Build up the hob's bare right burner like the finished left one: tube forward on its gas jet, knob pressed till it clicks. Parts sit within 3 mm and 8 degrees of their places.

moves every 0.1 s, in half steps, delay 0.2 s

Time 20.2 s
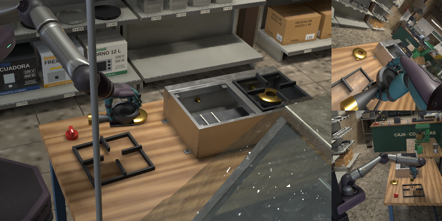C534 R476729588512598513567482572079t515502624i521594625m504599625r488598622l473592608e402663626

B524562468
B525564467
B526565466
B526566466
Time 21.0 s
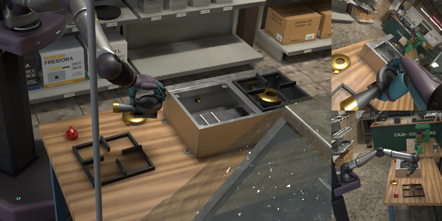C534 R496729602514598510580482557079t515502624i521594625m505599625r488598622l473592608e431663654

B522557471
B521553472
B519548474
B516544477
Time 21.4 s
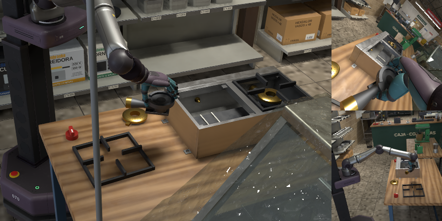C534 R506729607515598509585483549079t515502624i521594625m505599625r488598622l473592608e447663665

B514538481
B512532484
B510525487
B507519490
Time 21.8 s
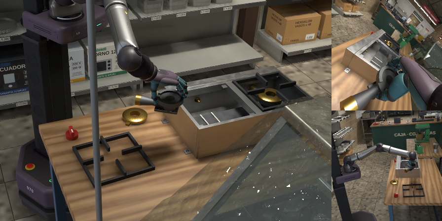C534 R514729610516598508588483543079t515502624i521594625m505599625r488598622l473592608e459663672

B504512494
B502505497
Rt503547492m500482499
hold
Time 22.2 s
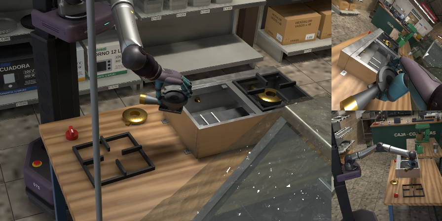C534 R517729611516598507590483541079t515502624i521594625m505599625r488598622l473592608e465663675

hold
hold
R513492509499510502500
R528492516497520501500
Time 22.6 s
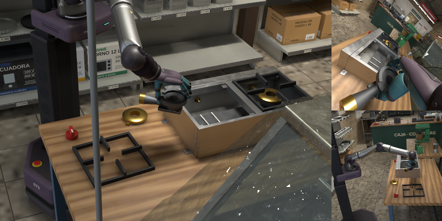C534 R516729610516598507590482541079t517502624i521594625m504599625r488597622l473592608e465663675

R547492526496530503500
R561492531495538504500t500548491i498472499r501493500
R569492536495542504500
R572492535494546504500
